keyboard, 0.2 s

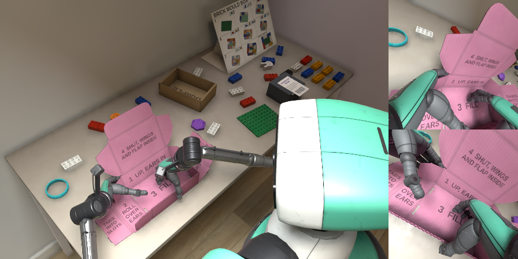R -33 915 597, 9 97 -25, -67 24 70, 86, tips 17 -3 124, 21 96 126, 5 101 123, -13 92 121, -27 93 107. L -146 878 577, 77 46 44, 63 -44 -64, 96, tips 15 19 119, 21 -117 118, 4 -114 121, -12 -114 117, -28 -113 96. Base. Camera 945, 4 73 69, 100 -5 0

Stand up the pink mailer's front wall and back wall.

R> x4 L> d6 f3 s3 i1 j3 x1 thumb 0 3 -2 index 0 -2 -4 middle 0 -3 -2 ring 0 -4 -3 little 0 -4 -4
